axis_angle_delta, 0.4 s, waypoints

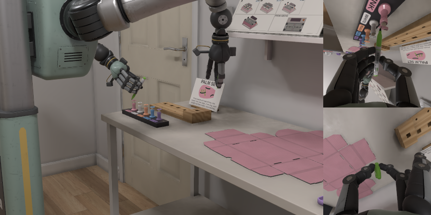R 574 -210 182, 6 9 -99, 49 86 10, 5, tips 0 -12 144, 23 89 140, 0 10 145, -23 78 145. L 455 166 127, 36 -73 -58, 90 44 -1, 6, tips 0 13 144, 23 -11 146, 0 -11 146, -23 -11 146. Base. Camera -445 -1340 448, 55 80 -23, 83 -56 -1

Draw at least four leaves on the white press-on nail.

right position: 0.0 0.0 0.0; gripper: 0.0; thumb: 0.0 3.0 -1.9; index: 0.0 0.1 -0.1; middle: 0.0 -4.5 -3.7
left position: 0.0 -0.4 -0.4; rotation: 0.13 0.29 -0.95 0.1; gripper: 0.0; thumb: 0.0 -3.0 -1.7; index: 0.0 1.9 -1.0; middle: 0.0 2.0 -1.0; ring: 0.0 2.1 -1.1
base: 0.0 0.0 0.0
